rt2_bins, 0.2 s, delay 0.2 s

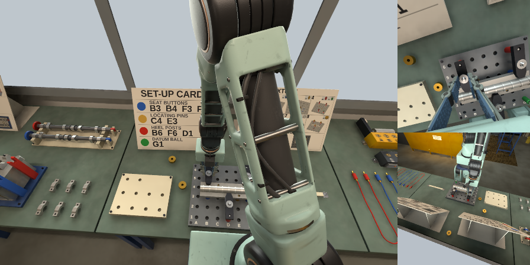R 359 120 96, 1 -1 -100, -1 -100 1, 25. Base. Camera -4 139 786, 63 4 -77, 6 -100 0

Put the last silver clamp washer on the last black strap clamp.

0 128 128 128 128 128 128 181 128 128 128
